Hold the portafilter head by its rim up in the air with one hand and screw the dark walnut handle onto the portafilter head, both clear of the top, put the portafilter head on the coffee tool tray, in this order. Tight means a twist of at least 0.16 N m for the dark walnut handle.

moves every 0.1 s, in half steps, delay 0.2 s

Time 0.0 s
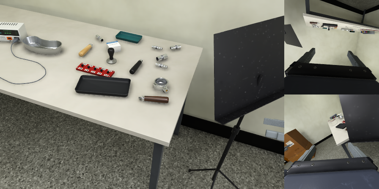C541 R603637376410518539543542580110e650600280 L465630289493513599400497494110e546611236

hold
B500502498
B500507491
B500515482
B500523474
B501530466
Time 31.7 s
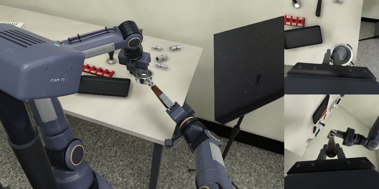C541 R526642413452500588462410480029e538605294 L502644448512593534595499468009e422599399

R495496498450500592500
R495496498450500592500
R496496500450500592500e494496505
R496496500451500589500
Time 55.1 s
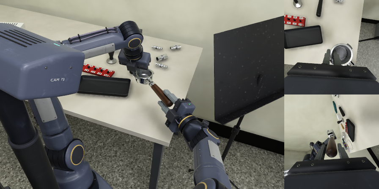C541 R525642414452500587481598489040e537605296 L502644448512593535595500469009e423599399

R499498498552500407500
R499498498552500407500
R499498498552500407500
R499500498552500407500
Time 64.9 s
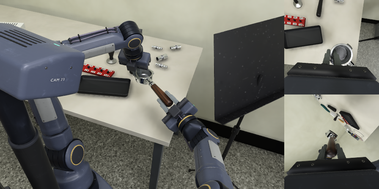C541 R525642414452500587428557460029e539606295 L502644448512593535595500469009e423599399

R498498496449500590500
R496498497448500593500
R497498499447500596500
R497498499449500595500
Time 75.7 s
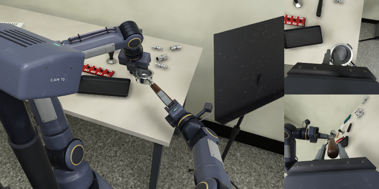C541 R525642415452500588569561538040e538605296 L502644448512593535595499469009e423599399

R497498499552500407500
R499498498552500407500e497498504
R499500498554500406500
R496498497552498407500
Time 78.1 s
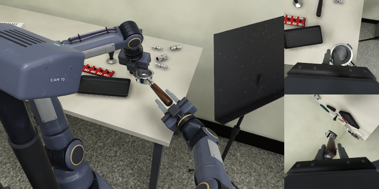C541 R525642415452500587433564463030e538605296 L502644448512593535595500469009e423599399

R499498498477500543500
R499498498458500577500
R499498498450500592500
R496498497447500596500
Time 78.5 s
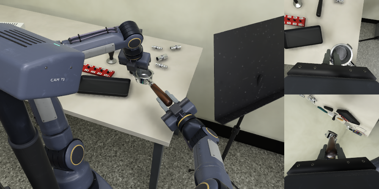C541 R525642415452500587418534454029e538605296 L502644448512593535595500469009e423599399

R496498497450500592500
R497498499449500595500
R497498499449500595500
R497498499449500595500
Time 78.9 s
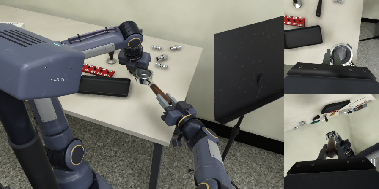C541 R525642415452500588422454457029e538605296 L502644448512593535595500468009e423599399

R496498497447500596500
R496498497447500596500
R496498500450500592500
R496498500449500595500
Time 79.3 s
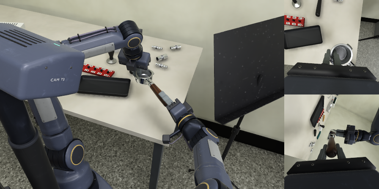C541 R525642415452500588476404487029e538605296 L502644447513593534595499467009e422599399

R496496500448500593500
R495496498449500595500
R495496498449500595500
R497496499448500593500
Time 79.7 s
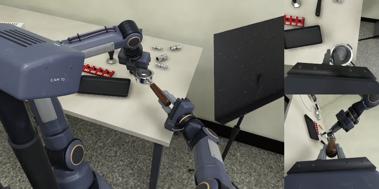C541 R525643415452500588546415525029e538606296 L502643448513593534595498468009e422599398

R497496499447500596500
R496496500447500596500
R496496500449500595500
R497496499448500593500
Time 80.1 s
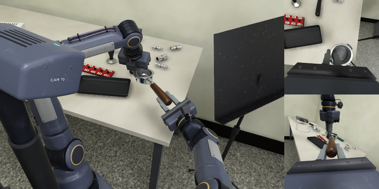C541 R525643415451500587586480548029e538606296 L502643448513593533595498468009e422599399

R497496499448500593500
R497496499448500593500
R497496499448502593500
R497496499447502596500
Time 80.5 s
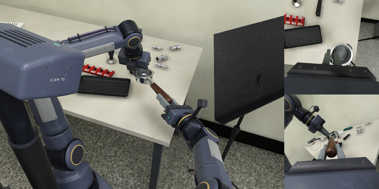C541 R525642415451500587571557540029e538606296 L502643448513593534595498469009e423599399

R499498498448500593500e496498504
R499498498447500596511
R499498498447500596500
R499498498453500589500
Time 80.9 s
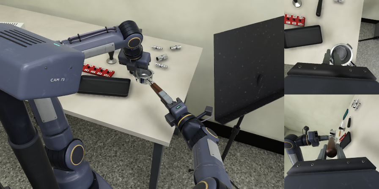C541 R525642415451500587512599506029e538605296 L502644448512593534595499469009e423599399

R500500500470500553500
R499500498489500519500
hold
hold
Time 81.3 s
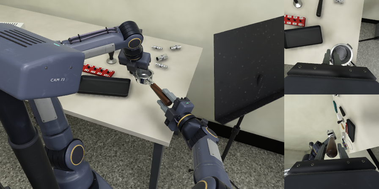C541 R525642415451500587470594483040e538605297 L502644448512593535595500469009e423599399

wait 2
R499498498522500460500
R499498498545500420500
R499500498552500407500
R499500498552500407500
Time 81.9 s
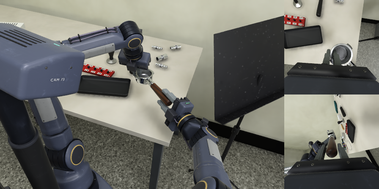C541 R525642415451500587491599495040e538605296 L502644448512593535595499469009e423599399

R499498498552500407500
R499498498554500406500
R499498498553500409500
R499498498552500407500
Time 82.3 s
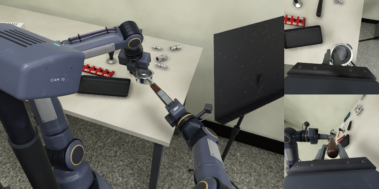C541 R525642415451500587564569535040e538605296 L502644448512593535595499469009e423599399

R499498498553500404500
R498498496552500407500
R498498496554500406500
R497498499552500407500e496498504
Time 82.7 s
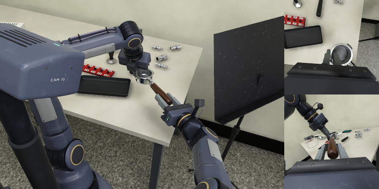C541 R525642415452500587587494548040e538605296 L502644448512593535595499469009e423599399

R499500498553500404500
R499498498553500404500
R499498498552500407500
R499498498552500407500
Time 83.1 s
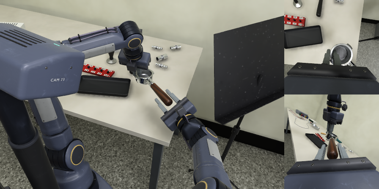C541 R525642415452500588562430535040e538605296 L502644448512593535595499469009e423599399

R499500498552500407500
R499500498552500407500
R496498497552500407500
R496498497553500404500
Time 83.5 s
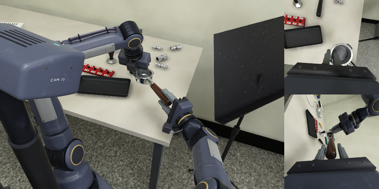C541 R525642415452500588498400499040e538605296 L502644448512593535595499469009e423599399

R499498498553500404500
R499500498551500405500
R499500498552500407500
R499498498552500407500
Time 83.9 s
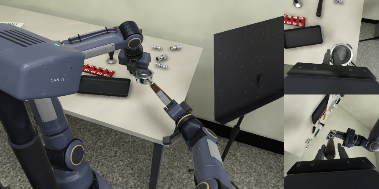C541 R525642415452500588435434464040e538606296 L502644448512593535595499469009e423599399

R501498497553500404500
R499498498553500404500
R499498498554500406500
R499498498548500413460
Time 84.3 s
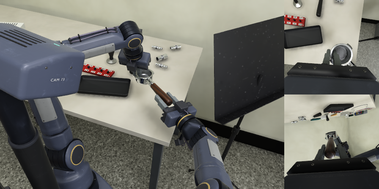C541 R525642415451500587413510452040e539606296 L502644448512593535595499469009e423599399

R499498498530500445500
R498498496512500479500
hold
R497498499496500509500
